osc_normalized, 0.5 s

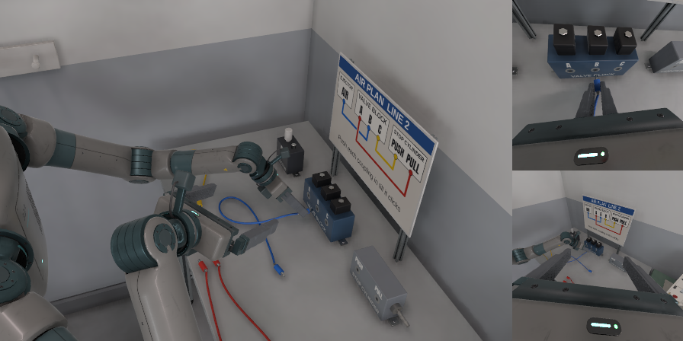R 505 -215 480, 71 54 -45, 57 -82 -9, 128. L 814 133 58, 59 -20 -78, 0 -97 24, 14. Base. Camera 299 -847 1118, 27 72 -64, 94 -34 1

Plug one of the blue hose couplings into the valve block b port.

[-0.004, 0.001, 0.002, 0.000, 0.000, 0.000, -1.00, 0.135, 0.001, -0.001, 0.000, 0.000, 0.000, 0.99, 0.000, 0.000, 0.000]
